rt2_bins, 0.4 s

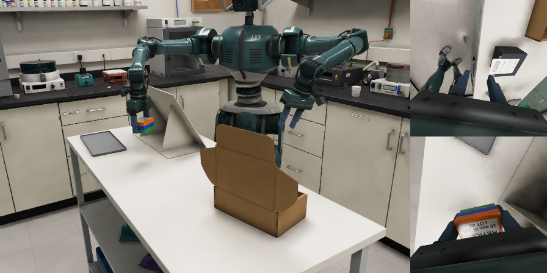R 577 -280 138, -1 0 -100, -100 -1 1, 75. L 498 288 183, 1 -34 -94, 72 -65 24, 40. Base. Camera 1729 514 555, -87 -39 -32, -40 92 -3

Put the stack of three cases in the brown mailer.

0 128 128 128 128 128 128 96 128 128 128 128 128 128 161 133 138 126
